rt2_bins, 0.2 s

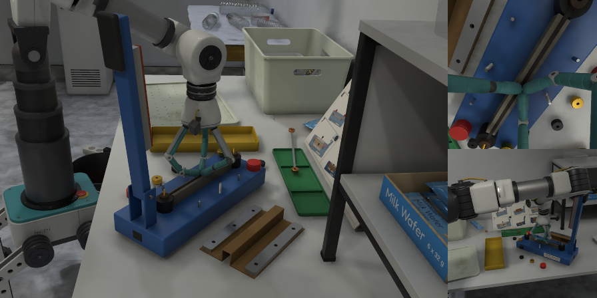R 223 -675 754, 1 -1 -100, -40 92 -1, 2, tips 0 -8 166, 6 4 167, -5 4 167. Base. Camera -184 -1440 1282, 46 76 -45, 87 -50 4

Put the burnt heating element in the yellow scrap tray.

0 129 127 133 111 121 128 255 128 128 128 128 128 128 128 128 128 128 128 128
